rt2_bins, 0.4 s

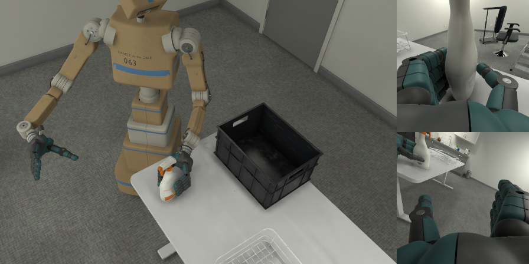R 640 -275 124, 56 82 -7, 78 -51 37, 156, tips 0 -96 181, 43 93 184, 14 93 184, -14 93 184, -43 93 184. L 619 272 70, 97 -18 -16, -19 -98 -4, 61, tips 0 48 180, 43 -39 184, 14 -39 184, -14 -39 184, -43 -39 184. Camera 1491 508 1458, -66 -9 -75, -17 98 4

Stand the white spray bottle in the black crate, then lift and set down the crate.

0 128 128 128 128 128 128 0 128 128 128 128 128 128 128 128 128 128 128 128 128 128 128 118 130 138 128 128 128 98 128 138 128 128 116 128 128 116 128 128 116 128 128 116 128
